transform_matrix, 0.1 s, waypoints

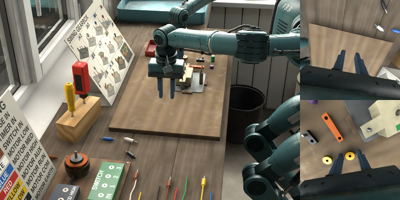R 510 -118 36, 0 1 -100, 31 95 1, 38. L 493 304 142, -1 0 -100, 100 -1 -1, 27. Base. Camera 288 1635 973, 16 -83 -54, -98 -18 -2
right matrix: -0.952 0.307 -0.001 0.510 0.307 0.952 0.008 -0.118 0.003 0.008 -1.000 0.036; gripper: 0.038
left matrix: 0.010 1.000 -0.008 0.493 1.000 -0.010 0.002 0.304 0.002 -0.008 -1.000 0.142; gripper: 0.027
base: 0.000 0.000 0.000

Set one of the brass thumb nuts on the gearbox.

right matrix: -0.949 0.317 0.000 0.510 0.317 0.948 0.009 -0.118 0.003 0.008 -1.000 0.036; gripper: 0.000
left matrix: 0.003 1.000 -0.009 0.493 1.000 -0.003 -0.005 0.304 -0.005 -0.009 -1.000 0.142
base: 0.000 -0.001 0.000
